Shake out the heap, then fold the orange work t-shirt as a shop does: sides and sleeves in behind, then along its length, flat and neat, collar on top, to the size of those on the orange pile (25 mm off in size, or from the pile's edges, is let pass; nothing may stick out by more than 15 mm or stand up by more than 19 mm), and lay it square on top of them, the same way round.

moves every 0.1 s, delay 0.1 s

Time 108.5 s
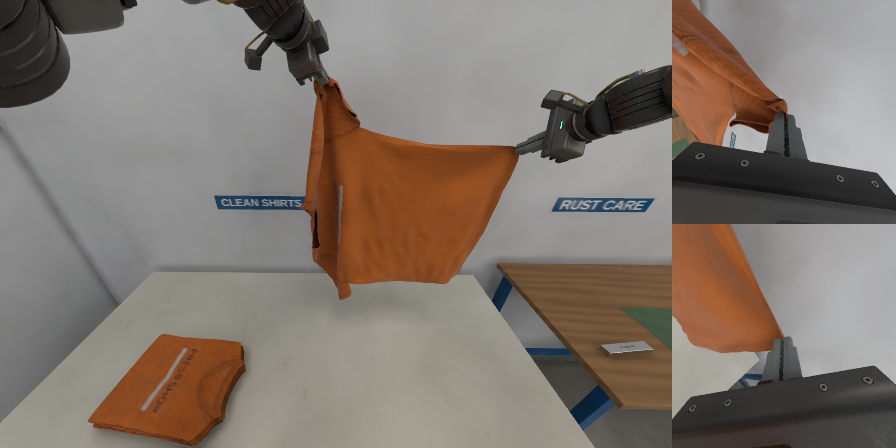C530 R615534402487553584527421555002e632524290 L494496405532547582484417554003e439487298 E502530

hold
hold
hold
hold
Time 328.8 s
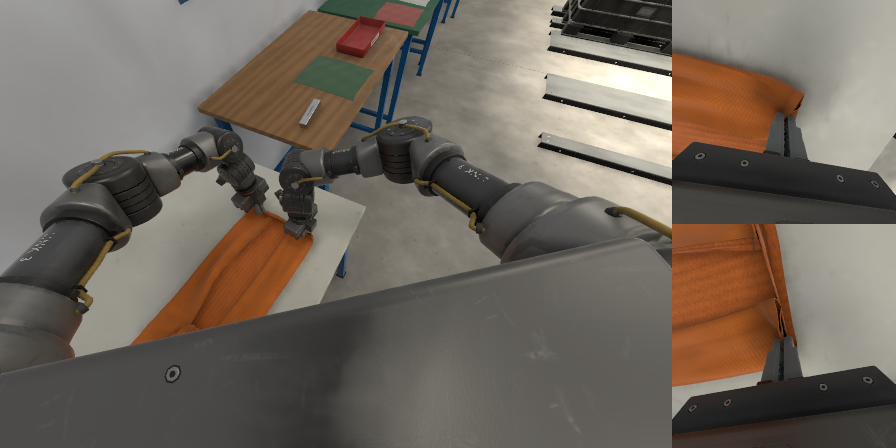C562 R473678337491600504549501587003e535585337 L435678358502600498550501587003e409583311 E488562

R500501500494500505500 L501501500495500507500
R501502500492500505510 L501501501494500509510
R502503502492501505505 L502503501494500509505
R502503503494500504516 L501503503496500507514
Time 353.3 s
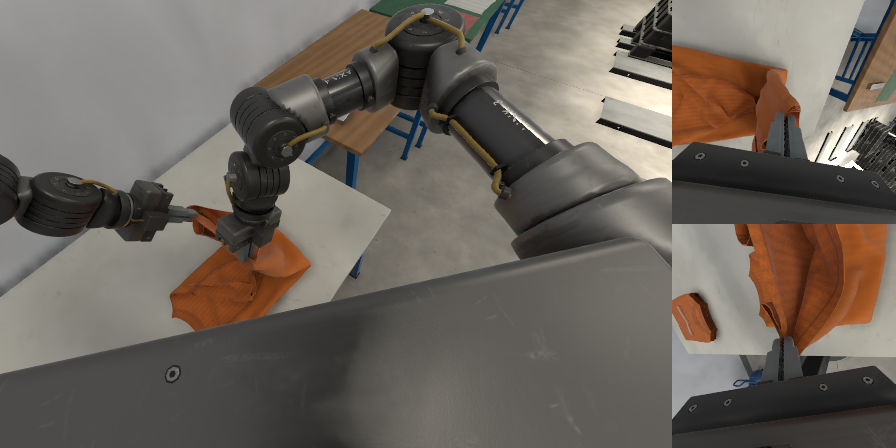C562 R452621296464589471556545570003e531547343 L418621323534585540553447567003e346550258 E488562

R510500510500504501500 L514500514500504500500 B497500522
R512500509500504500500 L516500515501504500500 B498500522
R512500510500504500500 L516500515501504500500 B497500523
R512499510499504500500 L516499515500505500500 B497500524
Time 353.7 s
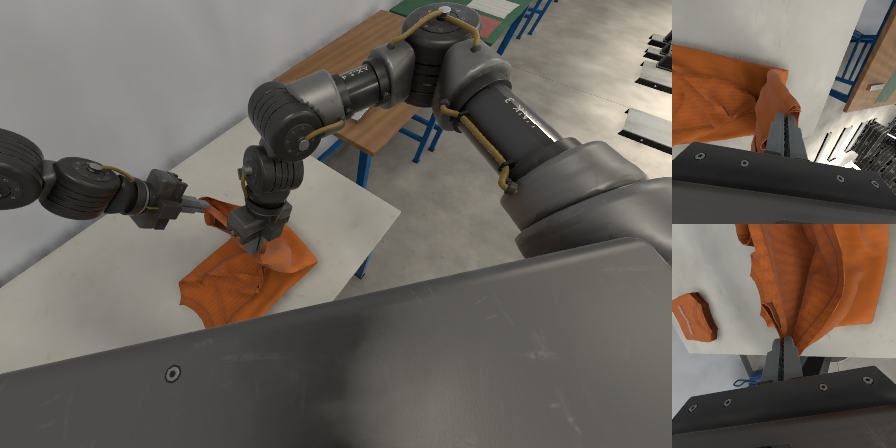C562 R456621300462589473559545567003e537548345 L424621329537585538557447563003e350551266 E488562

R512500509500505500500 L516499514500505500500 B497500525
R512500509500505500500 L517499514500505500500 B498500525
R513500510500505500500 L518500515500504500500 B497500525
R514500510500505500500 L519500516500504500500 B497500526
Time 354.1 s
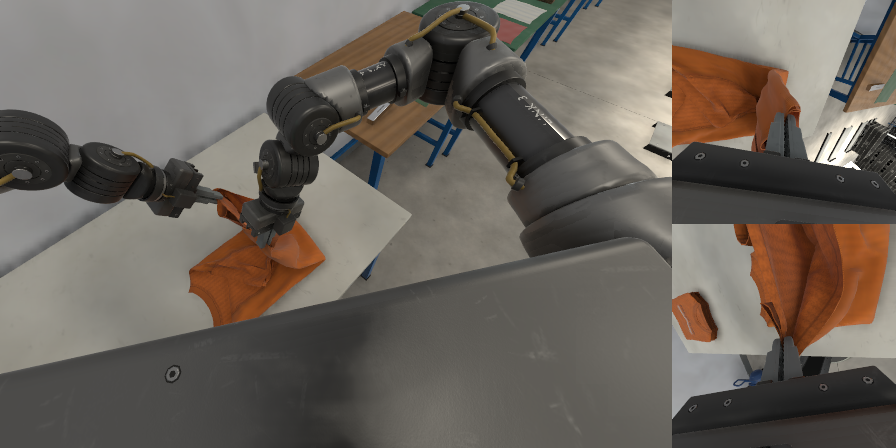C562 R461621304460589476564546562003e544548347 L431621335539585535561447559003e355551275 E488562

R514500509500505500500 L520500515501505500500 B497500526
R514499509500505500500 L520500514501505499500 B497500527
R514499509500505500500 L520500514500505499500 B497500526
R515500509500505500500 L521499514500505500500e516495521 B497500527
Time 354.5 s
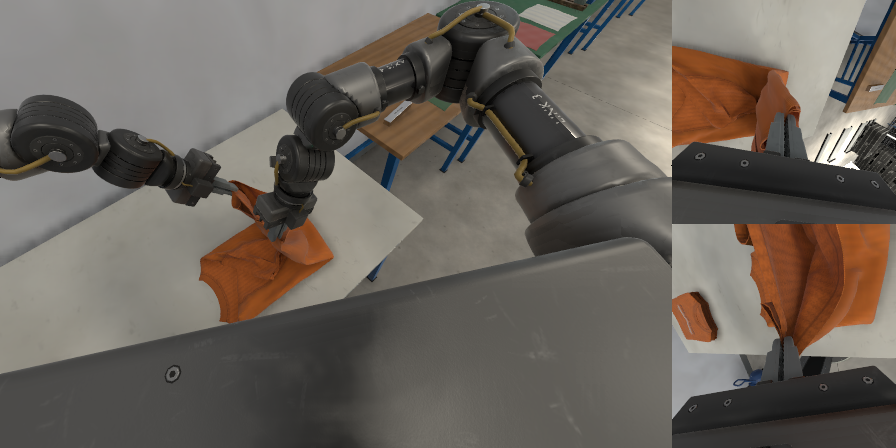C562 R467621308459589479568545557003e550548348 L439621341542585533565447555003e360552283 E488562

R515500509500505500500e519499502 L522499514500506500500e519495522 B497500527
R516500509500505500500e518497502 L522499514500505500500 B497500527
R516499509500505500500e519498501 L522499514501505500500 B497500526
R516501507499505500500e520500501 L523501512501505500500 B497500526
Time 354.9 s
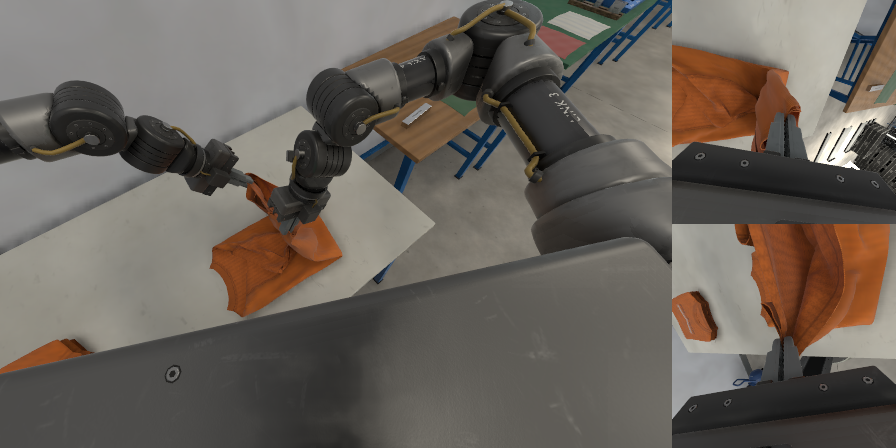C562 R473621312457589482572545552003e558548349 L448622347544585529569447550003e368551292 E488562

R516500507499505500500 L522500512500505500500 B497500526
R516499508500505500500 L523499512500505500500 B497500527
R516500507500505500500 L522499511500505500500 B497500526
R516500507500505500500 L523500510500505500500 B497500526
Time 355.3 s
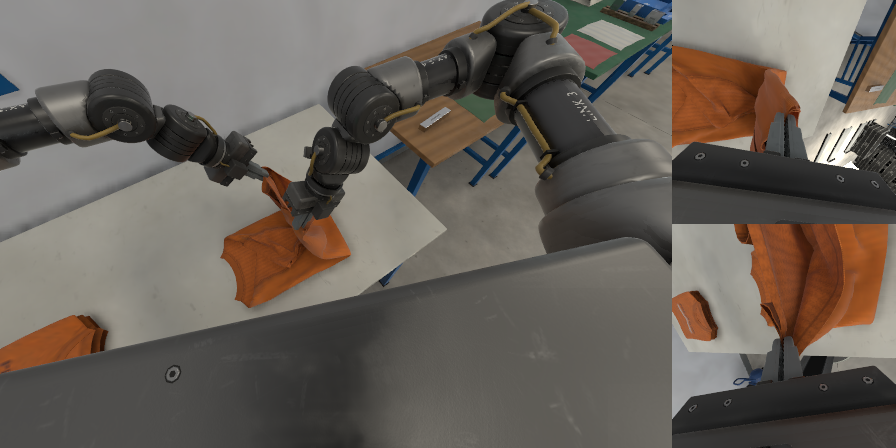C562 R480621315456589485576545547003e566547349 L457621352546585526573447544003e376551299 E488562

R516500506500505500500 L523500511501505500500 B497500525
R516500506500505500500 L523500510501505499500 B497500526
R516500505500505501500 L523499509500505499500 B497500525
R516500505500505501500 L523499508500505500500 B497500525
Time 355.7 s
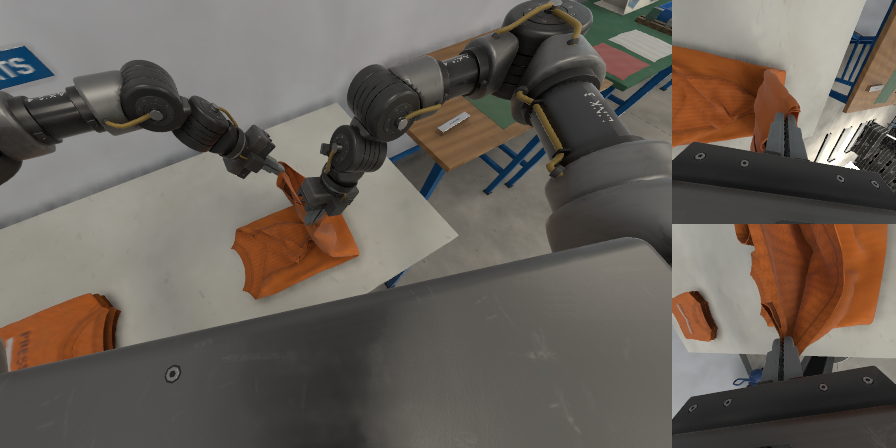C562 R486621318455589488579545541003e574548348 L466621356548585523575447539003e384551305 E488562

R516499505500505500500 L523499508500505500500 B497500524
R516500505500505500500 L523500508500505500500 B497500524
R515500504500505500500 L522500507500505500500 B498500523
R515500503500505500500 L522500507501504500500 B498500522
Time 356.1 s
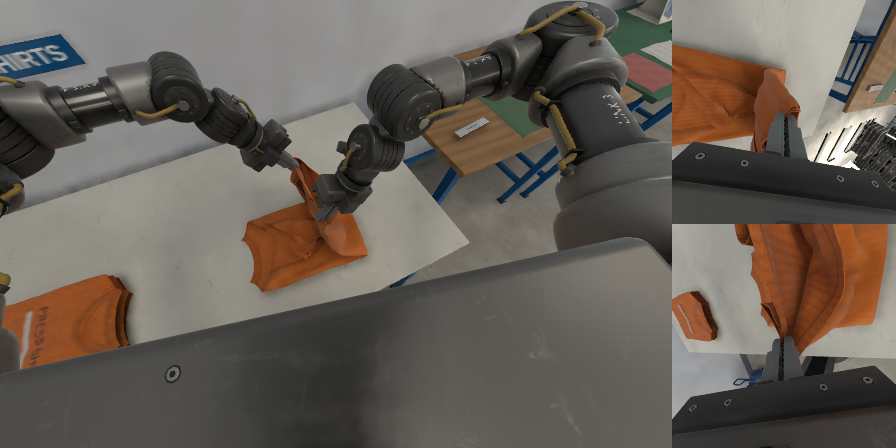C562 R493621320454588492582546535003e581548347 L476621360550585519578447533003e393551311 E488562

R515500504500505500500 L521499507501504500500 B497500522
R515500503500504500500 L521500506500504500500 B497500521
R515499502500504500500 L521499504500505500500 B498500521
R514499502500504500500 L520499504500504500500 B498500520
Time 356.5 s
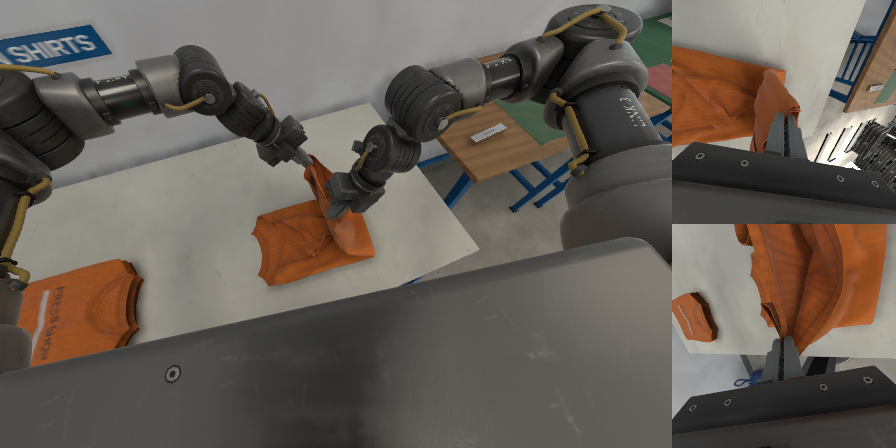C562 R499621321454588495584546530003e588548346 L485621362550585516580447528003e401551315 E488562

R514500503500504500500 L519500505500504499500 B498500519
R513500502500504500500 L519500504500504499500 B498500518
R513500501500504500500 L519500503500504500500 B498500517
R512500501500504500500e512497497 L518499502501503500500e518495506 B498500516
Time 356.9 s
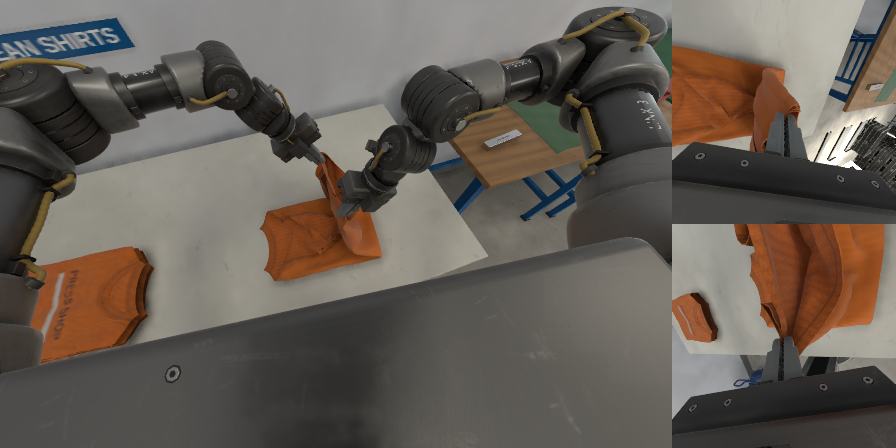C562 R505621322454589497586546525003e594548343 L493621364552585512581447523003e409551317 E488562

R512500501500503500500e512497496 L517499502501503500500 B498500516
R511500500500503500500e511498496 L516499502500503500500 B498500515
R510501500500503500500 L514501502500503500500 B498500514
R509499501500503500500 L514499503500503500500 B499500513
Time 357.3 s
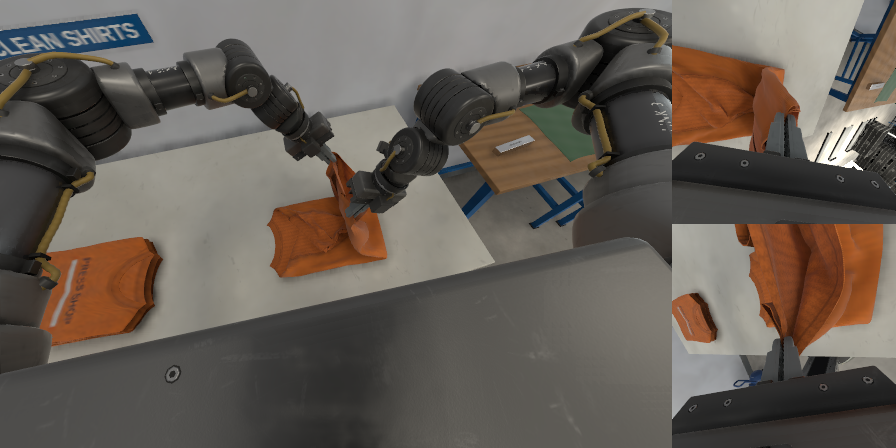C562 R510621323454589500587545520003e599547342 L500621365552585510583447519003e416550319 E488562

R510500500500503500500 L513500501500503500500 B499500512
R509500500500503501500 L513500501500503500500 B499500510
R508500500 L512500501 B499500509
R507499500500502500500 L511500500500502499500 B499500509
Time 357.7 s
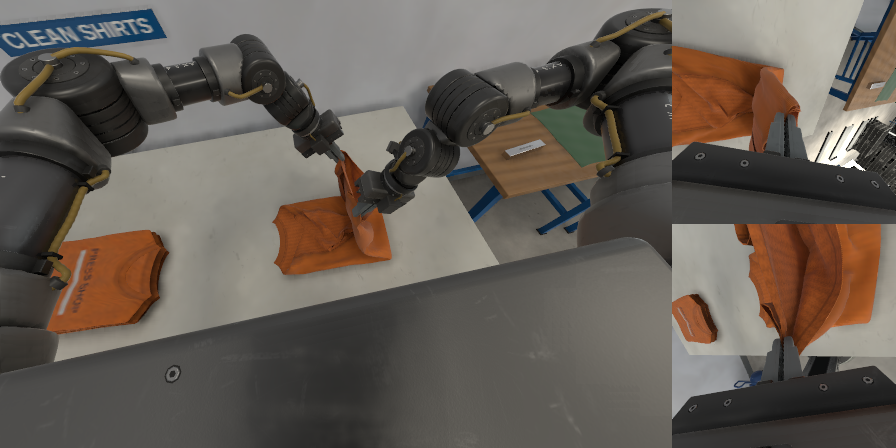C562 R514621323453588502587546517003e603548339 L505621366552585508584447516003e423550320 E488562

R507499500500502500500 L509500500500502499500 B499500508
R505500500500502500500 L508500500500502500500 B499500506
R505500499 L507499500 B499500505
R505500499500501500500 L507499500500501500500 B499500504
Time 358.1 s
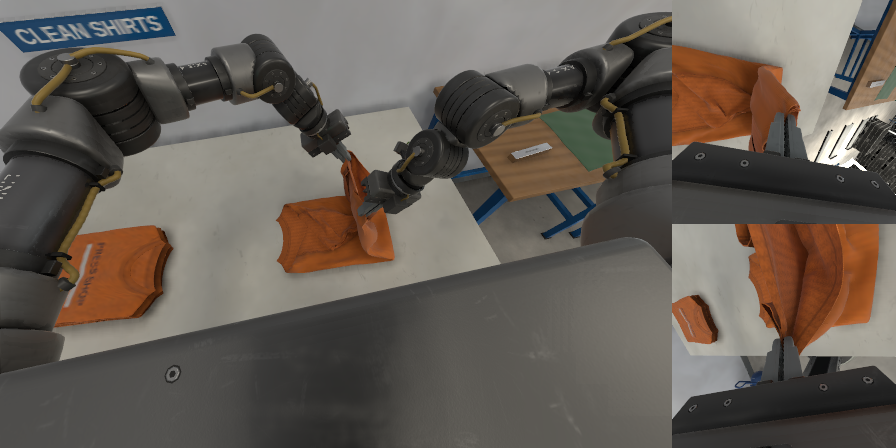C562 R516621323454589503588546514003e606548338 L509621366553585507584447514003e427549321 E488562

R504500499 L506500500 B500500503
R503500500500501500500 L505500500500501500500 B500500502
R502500500 L503500500500501500500
R501499500500501500500 L502500500
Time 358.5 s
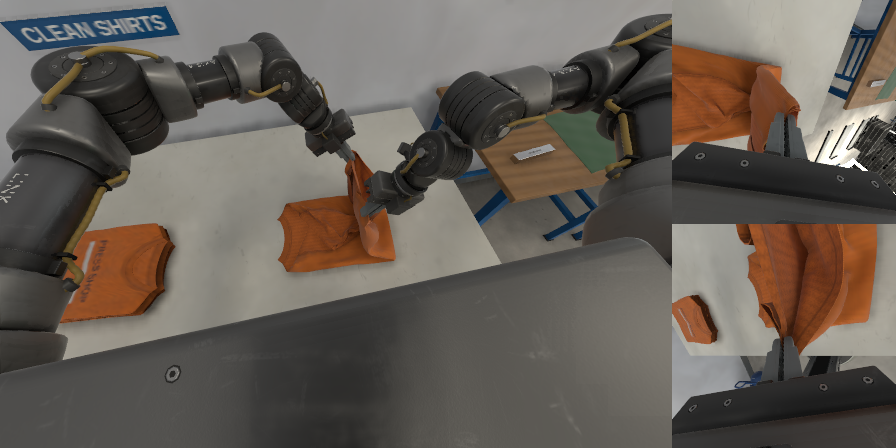C562 R518621323454589504588545513003e607548337 L511621366552585506584447513003e429549321 E488562

R502499499 L502499499
hold
hold
L500500500
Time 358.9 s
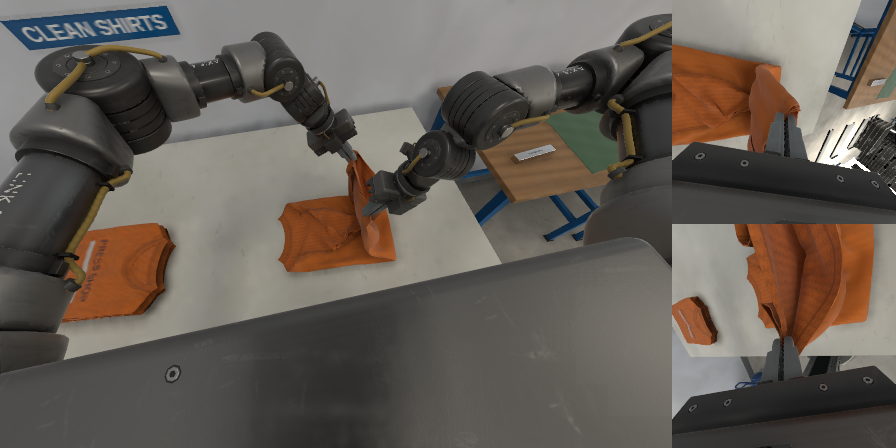C562 R518621323454589504588545513003e608547337 L512621366552585506584447512003e429549322 E488562

hold
L500500500
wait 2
R496500499500500499500 L496500499
R492501498 L492500498
R485501497501500497500 L486501496500500501500
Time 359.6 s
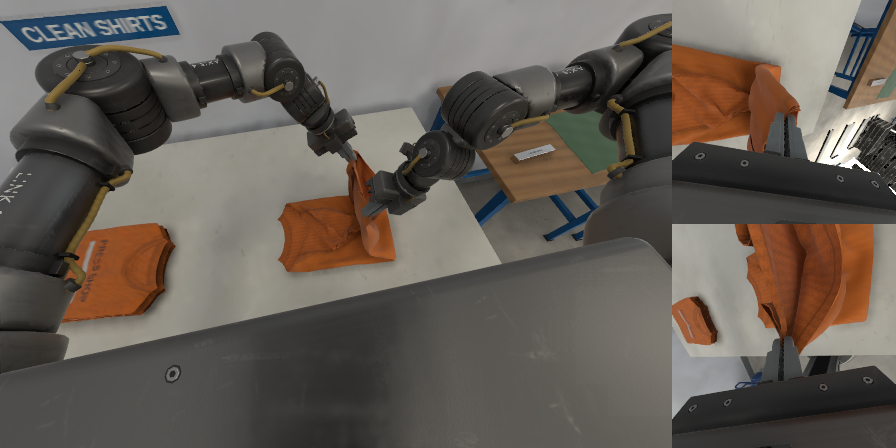C562 R517621322455589504589545513003e605547339 L511621366552585506584447512003e427549321 E488562

R481502495501500496500 L481502496
R477504494501500495500 L477504494500500502500
R475506494501500494500 L475506494499500502500
R475507495501500494500 L476507494499500502500
